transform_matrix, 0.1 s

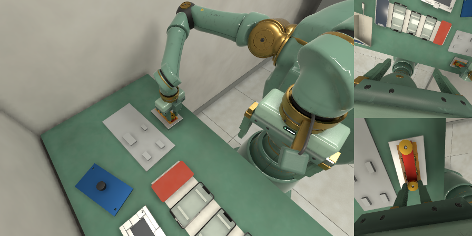R 365 -406 53, 0 0 -100, -100 0 0, 26. L 409 -51 326, 0 0 -100, 0 -100 0, 110. Base. Camera 629 -62 657, -37 -44 -82, -72 69 -5
right matrix: 0.001 -1.000 -0.003 0.365 -1.000 -0.001 0.000 -0.406 0.000 0.003 -1.000 0.053; gripper: 0.026
left matrix: 1.000 0.001 -0.001 0.409 0.001 -1.000 0.001 -0.051 -0.001 -0.001 -1.000 0.326; gripper: 0.110
base: 0.000 0.000 0.000

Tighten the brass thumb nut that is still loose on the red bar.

right matrix: 0.003 -1.000 -0.004 0.365 -1.000 -0.003 0.000 -0.406 0.000 0.004 -1.000 0.053; gripper: 0.015
left matrix: 1.000 0.001 0.000 0.409 0.001 -1.000 0.000 -0.052 0.000 0.000 -1.000 0.326
